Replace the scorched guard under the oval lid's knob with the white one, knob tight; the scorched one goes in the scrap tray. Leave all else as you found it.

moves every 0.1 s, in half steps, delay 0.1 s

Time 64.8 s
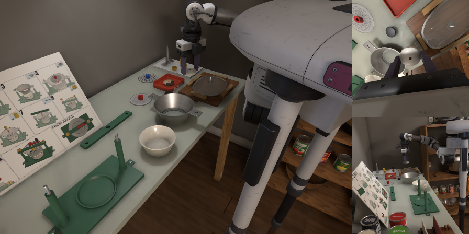C537 R520603466499600499583501556053e610565460

R575500580502506499500e554508470
R572500578e543516478
R566500572500504500500e535512480
R554498556501504497500e525492478
R535500538e516476478
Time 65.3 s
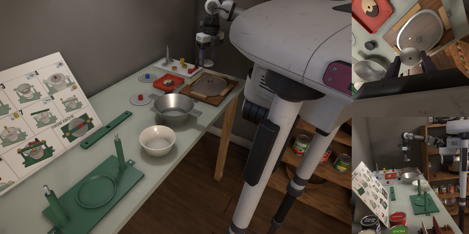C537 R539603486499600499585501553053e621566453

R517500520502502499500e508478485
R505500506
hold
hold
hold
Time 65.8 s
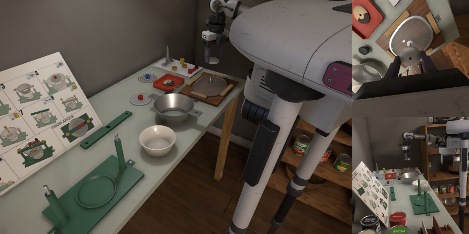C537 R542603490500600500586500552053e622564451

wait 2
R498522501
R498544501
R499564503
R501572502
R500562500
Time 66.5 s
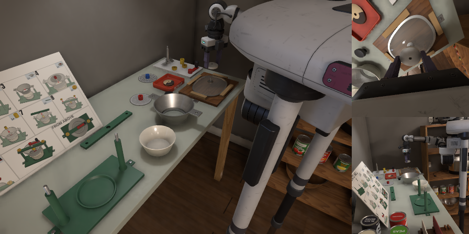C537 R542613490500600500586500552053e623570452

R500542500
R500520500
hold
hold
R500500500
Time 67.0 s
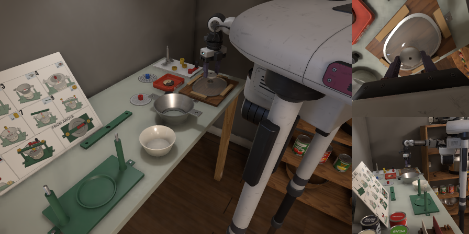C537 R542621490500600500585500552053e624572453

hold
R500504500
R501506502
R501508502
R500508500
R500510500
R500510500
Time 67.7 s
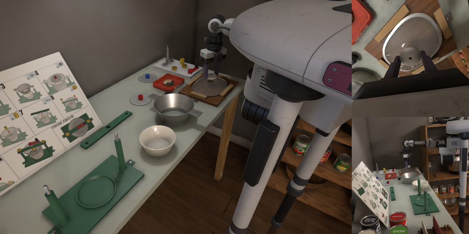C537 R542623490500600500585500552053e624574453

R500508500
R500508500
R500510500
R500510500
R500510500
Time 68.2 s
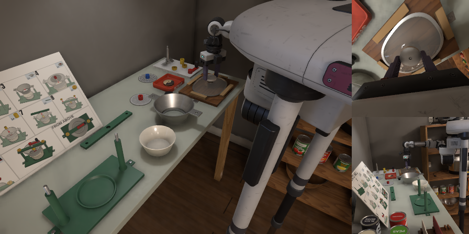C537 R542625490500600500585500552053e624575453

R500510500
R500510500
R500508500
R500508500
R500510500
